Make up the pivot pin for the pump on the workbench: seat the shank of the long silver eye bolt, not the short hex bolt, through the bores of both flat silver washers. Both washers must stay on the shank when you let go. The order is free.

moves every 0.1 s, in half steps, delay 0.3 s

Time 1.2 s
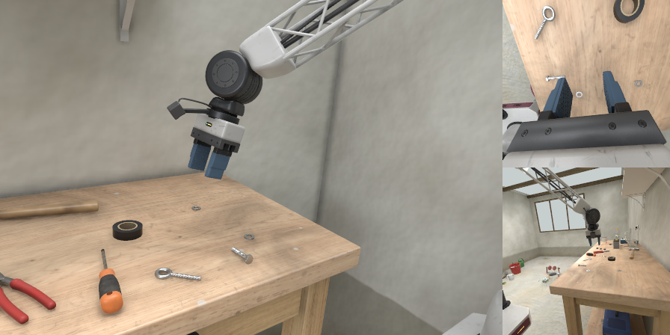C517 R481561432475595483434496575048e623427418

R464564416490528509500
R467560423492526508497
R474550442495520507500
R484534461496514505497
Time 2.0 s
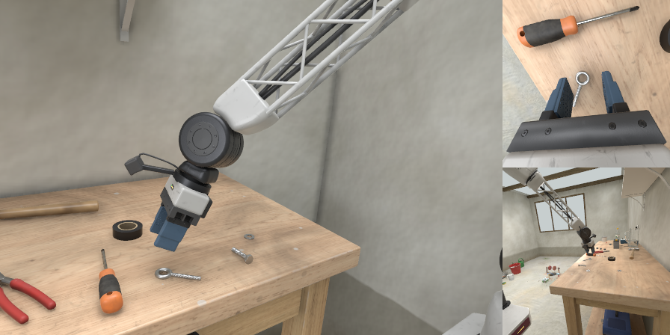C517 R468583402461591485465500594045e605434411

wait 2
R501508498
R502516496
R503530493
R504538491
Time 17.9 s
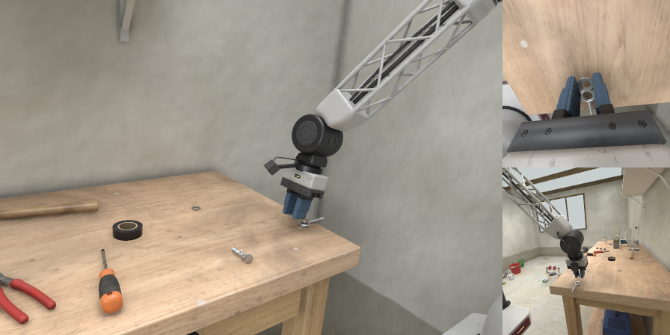C517 R535590462478596482439501579022e640429421

R539494527469500543500
R540496529469500543500
R543500531467500543500
R546500534467500543500
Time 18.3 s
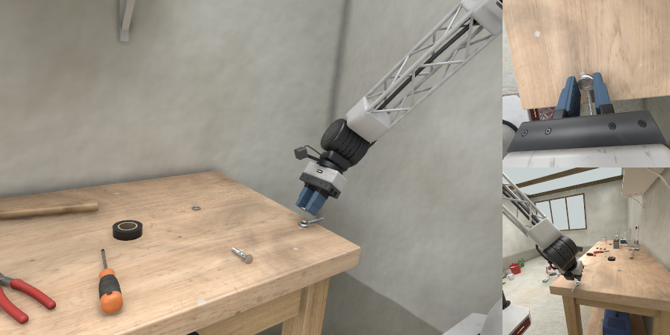C517 R542588467451578462439501579022e648433419

R548502535469500543500
R543508531467500543500
R539520527467500543500
R527534518469500539500
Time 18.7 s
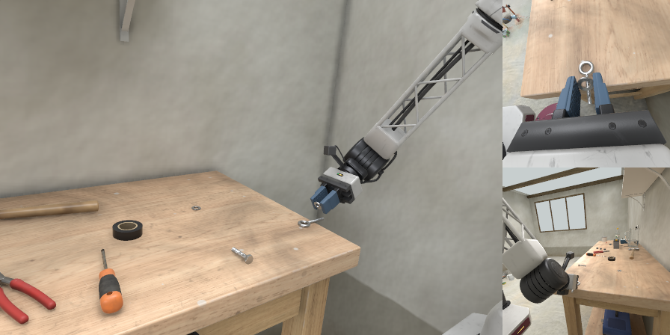C517 R552588474431549447439500579022e647439425

R515544511472500536500
R506542502479500526500
R501530498486500518500
R499516497
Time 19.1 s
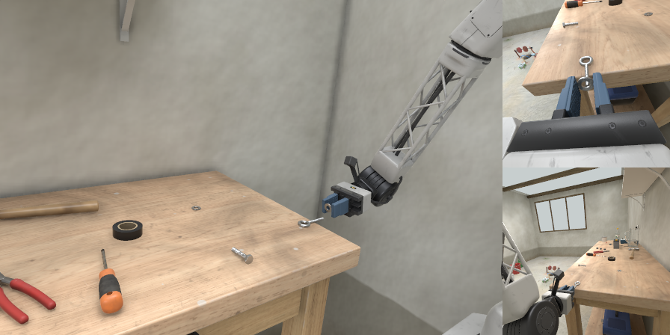C517 R559592479421514440439500579022e639447442

hold
R500502500500498500500
hold
R500500500
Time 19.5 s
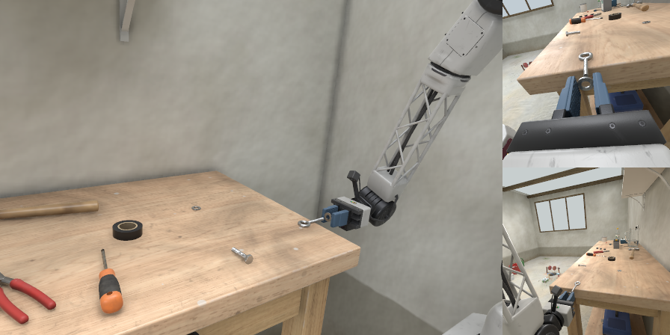C517 R559598479420500439439500580022e632455455

R497500497
R489500489
R485500485500502500500
R481500483
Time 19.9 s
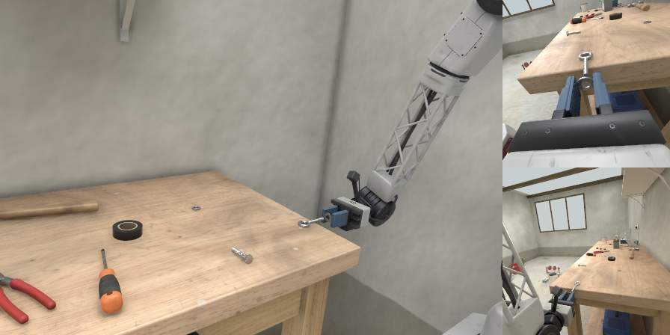C517 R559598479421500439439500579022e632455455

R480500485
R480500485
R482500486
R482500486
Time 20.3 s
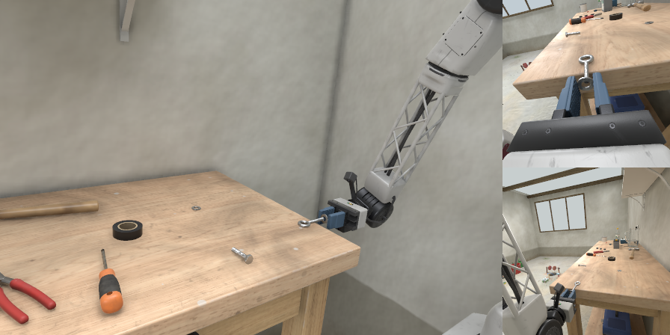C517 R556598476420500439439500580022e631455454

R486500488
hold
R498500499
hold
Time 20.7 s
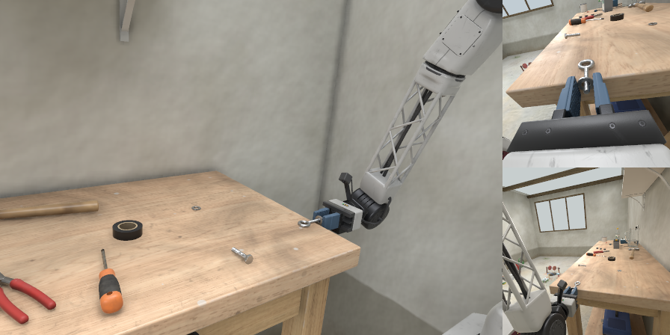C517 R552598473420500439439500580022e629455453

hold
R500500500500500500518
hold
hold
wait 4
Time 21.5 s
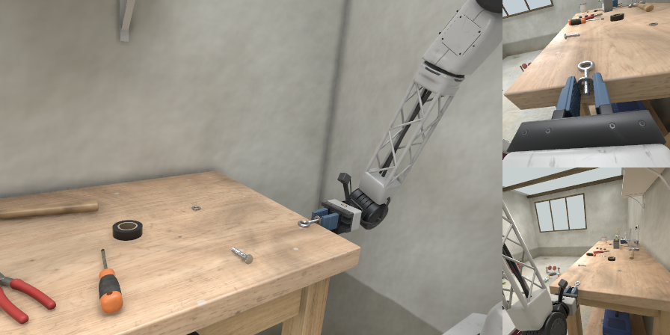C517 R551598473420500440440500580022e628455452

R500496500502500496500
R502490501506500490500
R504480502515500480500
R503470503523500471500e553454425
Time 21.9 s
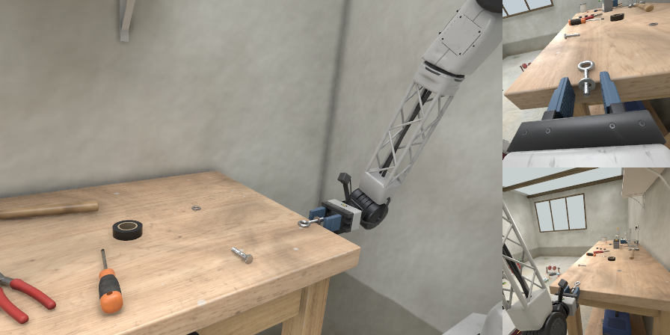C517 R551598473420500440440500580040e628455452

R493462506528500464500e559448410
R480460507532500459500e555450410
R448470506532500459500
R412482509529500460500
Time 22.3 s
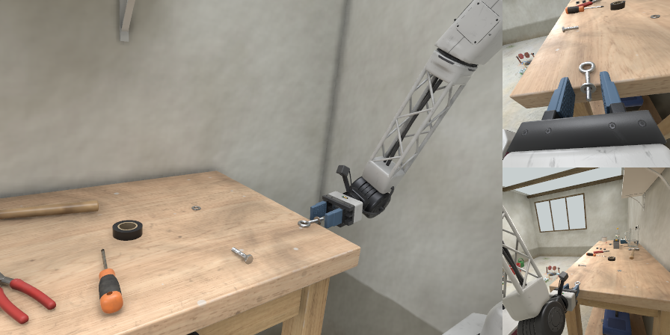C517 R552594473421516440440500580040e635448443

R390490509527500461500
R384494508528500464500
R381492509527500466500
R381494509525500465500
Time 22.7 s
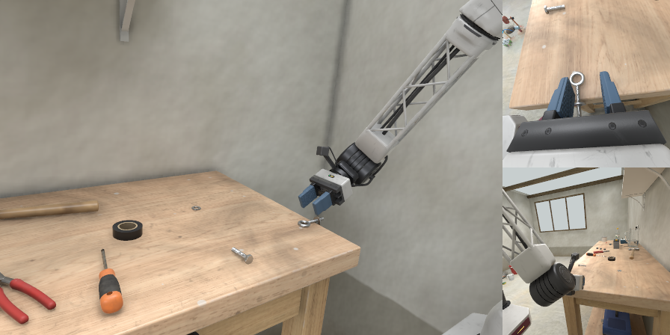C517 R541588475431550448440500580040e641440430

R384494508525500465500
R384494508526500468500
R383494510526500468500
R386496509527500466500
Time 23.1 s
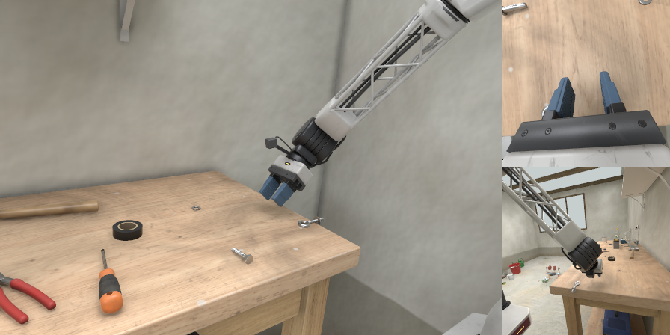C517 R517587477448575460439501580040e630437432

R395504508527500466500
R406512507525500465500
R426524506525502467500
R444534505526502468500
